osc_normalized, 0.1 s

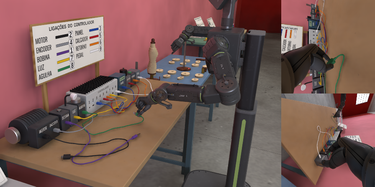R 450 -368 224, 58 5 -81, -9 100 0, 14, tips 12 21 104, 13 58 105, 6 36 62, -8 34 55, -18 33 50. L 385 428 57, 49 35 -80, -60 80 -2, 2, tips 13 -29 104, 13 -50 105, 5 -37 53, -8 -36 47, -19 -35 42. Base. Camera -147 1719 652, 35 -88 -33, -92 -38 2

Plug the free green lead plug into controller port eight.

[0.000, 0.000, 0.000, 0.000, 0.000, 0.000, 0.65, 0.000, 0.000, 0.000, 0.000, 0.000, 0.000, 0.000, 0.000, 0.000, 0.000, 0.000, 0.000, 0.000, 0.000, 0.000, -0.002, -0.082, -0.006, 0.002, -0.022, -0.105, 1.00, 0.000, 0.000, 0.000, 0.000, 0.000, 0.000, 0.000, 0.000, 0.000, 0.000, 0.000, 0.000, 0.000, 0.000, 0.000, 0.000, 0.000, 0.000]
